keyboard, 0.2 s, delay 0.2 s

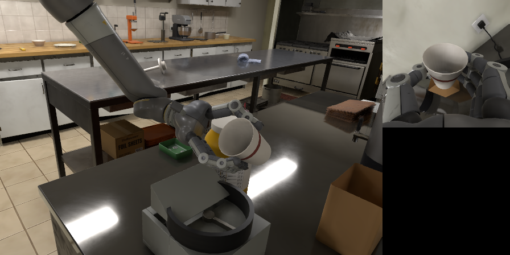R 123 262 531, 79 10 -60, -42 80 -43, 67, tips 0 -49 176, 30 41 178, 0 41 178, -30 39 178. Camera 557, 2 39 92, 100 -5 0

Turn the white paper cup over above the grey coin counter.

> r1 x14
